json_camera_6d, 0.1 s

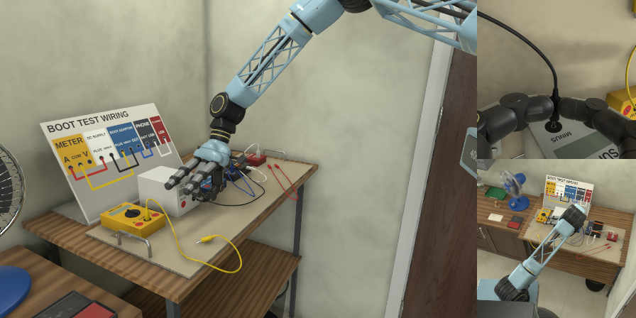R -103 117 942, -26 96 -13, -44 -24 -87, 3, tips 0 -15 159, 30 126 156, 0 11 160, -30 126 155. Base. Camera 452, 0 -95 -32
{"arm": {"position": [-0.103, 0.117, 0.942], "rotation": [0.862, 0.164, -0.479, -0.438, -0.236, -0.868], "gripper": 0.003, "thumb": [0.000, -0.015, 0.159], "index": [0.030, 0.126, 0.156], "middle": [0.000, 0.011, 0.160], "ring": [-0.030, 0.126, 0.155]}, "base": [0.000, 0.000, 0.000]}

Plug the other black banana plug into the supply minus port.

{"arm": {"position": [-0.105, 0.116, 0.942], "rotation": [0.862, 0.166, -0.480, -0.438, -0.236, -0.868], "gripper": 0.000, "thumb": [0.000, -0.001, 0.149], "index": [0.030, 0.125, 0.157], "middle": [0.000, -0.012, 0.144], "ring": [-0.030, 0.127, 0.155]}, "base": [0.000, 0.000, 0.000]}
